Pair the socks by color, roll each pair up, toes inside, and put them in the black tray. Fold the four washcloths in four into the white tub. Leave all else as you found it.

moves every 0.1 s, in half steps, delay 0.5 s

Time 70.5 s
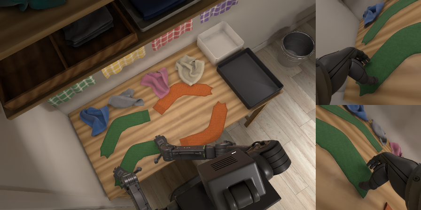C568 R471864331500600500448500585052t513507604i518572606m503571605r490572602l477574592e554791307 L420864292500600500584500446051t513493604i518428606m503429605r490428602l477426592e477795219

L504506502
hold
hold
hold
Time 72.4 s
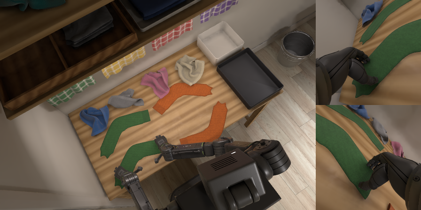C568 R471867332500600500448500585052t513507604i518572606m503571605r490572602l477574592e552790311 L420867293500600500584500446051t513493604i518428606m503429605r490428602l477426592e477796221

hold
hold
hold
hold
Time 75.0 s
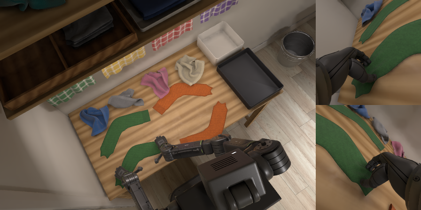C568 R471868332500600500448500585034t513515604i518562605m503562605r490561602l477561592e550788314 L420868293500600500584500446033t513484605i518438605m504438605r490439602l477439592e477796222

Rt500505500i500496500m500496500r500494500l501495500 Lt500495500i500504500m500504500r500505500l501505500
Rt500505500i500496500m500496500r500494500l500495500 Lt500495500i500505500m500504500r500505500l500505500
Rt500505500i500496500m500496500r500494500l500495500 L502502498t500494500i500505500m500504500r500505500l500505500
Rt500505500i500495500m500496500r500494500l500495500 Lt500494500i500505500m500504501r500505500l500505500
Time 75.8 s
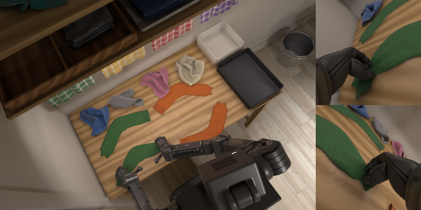C568 R471868332500600500448500585015t513525605i518553605m504552605r490548603l477549592e550788314 L420868293500600500584500446014t513474605i518447605m504448605r490452602l477451592e477796222

Rt500508499i500494499m500495500 Lt500492499i500507499m500505500
Rt500504499i500492498m500494499 Li500508498m500506500
Rm500493499 Lt500495498i500504498m500507499
Rt500512496i499494498m500497498 Lt501481494i499511496m500505497
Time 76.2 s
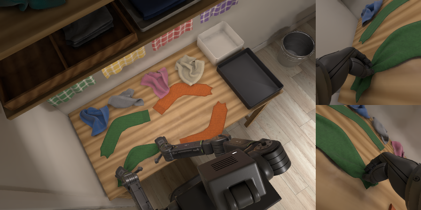C568 R471868332500600500448500585007t513529605i518548606m504548605r489542603l476543592e550788314 L420868293500600500584500446004t513469605i518452606m504452605r489458603l476457592e477796221

Rt502526490i498489495m501495496 Lt503468486i498517493m501507495
Rt504537482i498483492m501492495 Lt505459478i497522489m501510493
Rt505539479i498480490m501489494 Li497523489
Lm500511494
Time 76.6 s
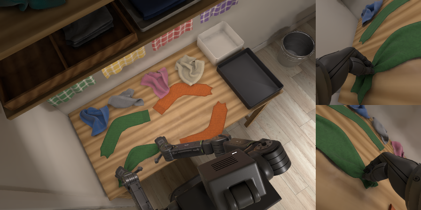C568 R471868332500600500448500585003t513529606i518545606m503544606r489539602l476540592e550788314 L420868293500600500584500446001t513469606i518455606m503456607r489461603l476460592e477796221

hold
hold
hold
hold
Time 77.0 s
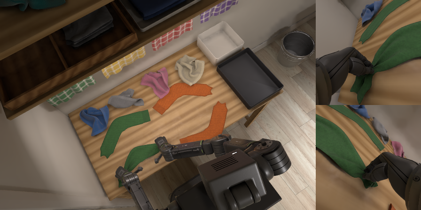C568 R471868332500600500448500585001t513531606i517545606m504545606r489539602l476540592e550788314 L420868293500600500584500446000t513468606i518455606m505456606r489462603l476460592e477796221

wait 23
R505492505500498500500e508496517 L507492505
R512484514500496500500e518496531 L513484510500498500500
R523478529500496500500 L526476521502496500500e510502501
R531476540500494500500 L538474533502496500500e505502505
R540478549500494500500 L547478540500496500500e503502510
R542484552500494500500 L549484542500494500500e500502518
R542490554500494500500 L549490542500494500500e499502522
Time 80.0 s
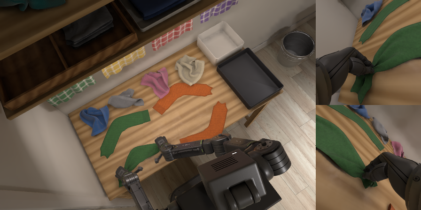C568 R471868332500600500447500585001t514532606i518545606m505545606r489539602l477540592e551788314 L421868293500600500584500446000t513467606i518455606m505456606r489462603l476460592e477796221

R539494555500494500500 L551492543500494500500e499502524
R539496555500494500500 L551494545500494500500e499502528
R542498554500494500500 L551498545e496502530
R542500554500494502500 L551500543500494500500e496502532
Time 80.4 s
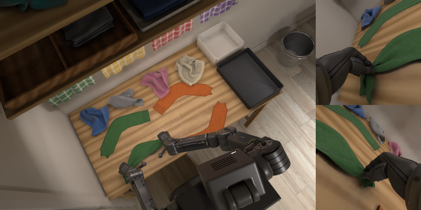C568 R477864340500600500444500583001t514532606i518545606m505545606r489539602l477540592e557787322 L427864299500600500585500448000t513467606i518455606m505456606r489462603l476460592e479796222

R542502554502494502500 L549502542e496502536
R541506556500494500500 L549506542502494498500e495500538
R542510554500494500500 L547510542502494498500e495500542
R536514549500494500500 L544514538e493498541
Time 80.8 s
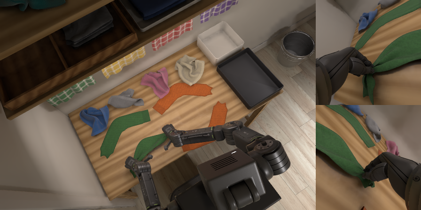C568 R482863348501600500442500581001t514532606i518545606m505545606r489539602l477540592e564786328 L434863306500600500587500451000t513467606i518455606m505456606r489462603l476460592e479797226

R533516542 L538518533500496500500e491498541
R524518531502496500500 L529520524500496500500e490498535
R516520518 L518518514e491498527
R507514507 L509512505e494498515
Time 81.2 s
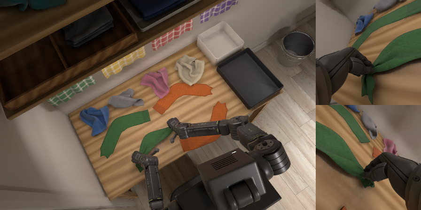C568 R490864359500600500438500579001t514532606i518545606m505545606r489539602l477540592e570783333 L444864315500600500589500454000t513467606i518455606m505456606r489462603l476460592e478797232

Le497498508
hold
hold
hold
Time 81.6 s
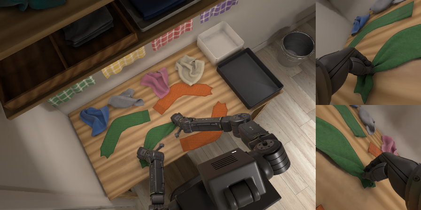C568 R495867367500600500436500577001t514532606i518545606m505545606r489539602l477540592e572782336 L450867321500600500590500457000t513467606i518455606m505456606r489462603l476460592e477797238

Rt503532483i498483492m499492495r499503501l499503501 Lt504465483i497518492m499508496r499497500l499497501
Rt500511495i499500499m498506499r499514503l497512503 Lt501488495i499501499m499493499r498485502l497486503
Rt499483500i500522501m498518500r499527502l499529501 Lt500516499i500480500m499476500r499472501l499473502
Rt499472500i500525499m499521500r500527500l501529499 Lt500522499i500475499m500474499r499472500l501471499
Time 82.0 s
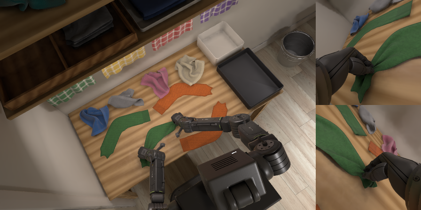C568 R495868367500600501436499577001t514532606i518545606m505545606r489538602l477540592e572782335 L450868321500600501590500457000t513467606i518455606m505456606r489462603l476460592e476796240

Rt499470499i500524498m500517500r501520498 Lt500531499i498477499m501478499r501484498
Ri500519496m500512499l503508498 Lt500518499i498480497m501485498r502492498l503493498
Rt500490497m500508499r501505499l502504499 Lt500508499i498486497m501491499r502495499l502496499
Rt500494499i500501501m500507500l501502499 Lm500496500
Rt500501501i500496502 Li500502501m499503501r500498500
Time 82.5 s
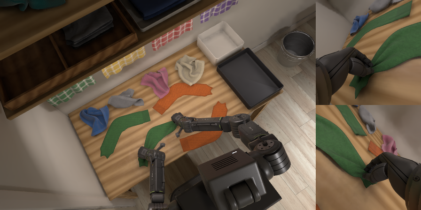C568 R496868367500600501436499577017t513526605i518555607m503557606r488558605l474560595e572782335 L450868321500600501590500457015t513472605i519446607m503441606r488441604l474440595e476796240

Ri500494501m500501500r500498500l500499500 Li501507502m499505501
Rt501511501i500492500m500496500r500494500l499496499 Lm500505501
Rt501519500i500490500m500494500
Rt501522498i500488500m500492500r500495500l500497499 Lm500502500
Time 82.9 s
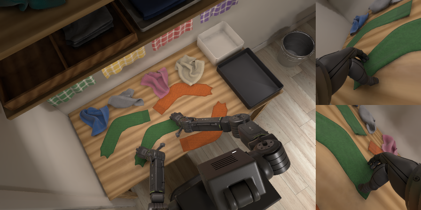C568 R495868367500600501436499577060t512502603i518578603m503572605r489573603l477574592e572782335 L450868322500600501590500457060t513494604i517421604m504422604r490428602l477426592e476796240

Rt501513498m500492499r500494500l500496499 Lt500499500
Ri500493499m500492499r500491500l500492500
Rt500499500i500495499m500493500r500490500l500491500
R500500496t499497501i500497500l500493500 L500502498
